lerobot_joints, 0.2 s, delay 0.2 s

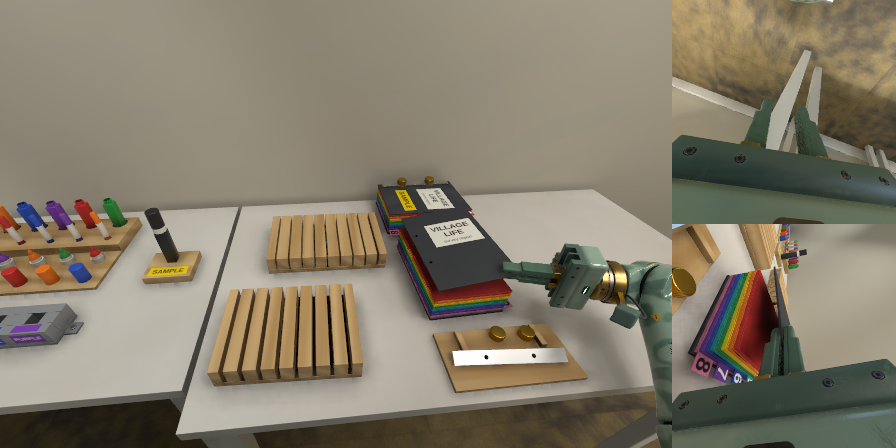R joints 15 32 33 87 146 -115 53, 464 -398 954, 49 86 -12, 1 14 99, 3. L joints -16 6 -13 119 38 -95 39, 294 149 662, 19 -22 -96, 8 97 -21, 28. Torso joints 288. Base. Head -12 37. Camera 171 -19 1337, 78 -17 -61, -21 -98 0
{"right_j1.pos": 14.9, "right_j2.pos": 31.8, "right_j3.pos": 33.3, "right_j4.pos": 86.8, "right_j5.pos": 146.1, "right_j6.pos": -115.1, "right_j7.pos": 53.1, "right_grip.pos": 2, "left_j1.pos": -15.6, "left_j2.pos": 6.1, "left_j3.pos": -13.4, "left_j4.pos": 119.2, "left_j5.pos": 38.1, "left_j6.pos": -94.9, "left_j7.pos": 39.1, "left_grip.pos": 26, "t1.pos": 287.6, "forward.pos": 0.0, "left.pos": 0.0, "turn_left.pos": 0.0, "pan.pos": -12.3, "tilt.pos": 37.2}

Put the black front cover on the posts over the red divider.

{"right_j1.pos": 15.1, "right_j2.pos": 30.7, "right_j3.pos": 33.6, "right_j4.pos": 85.6, "right_j5.pos": 145.7, "right_j6.pos": -116.2, "right_j7.pos": 52.1, "right_grip.pos": 0, "left_j1.pos": -15.6, "left_j2.pos": 6.1, "left_j3.pos": -13.3, "left_j4.pos": 119.1, "left_j5.pos": 38.1, "left_j6.pos": -94.8, "left_j7.pos": 39.1, "left_grip.pos": 26, "t1.pos": 287.7, "forward.pos": 0.0, "left.pos": 0.1, "turn_left.pos": 0.0, "pan.pos": -12.3, "tilt.pos": 37.2}
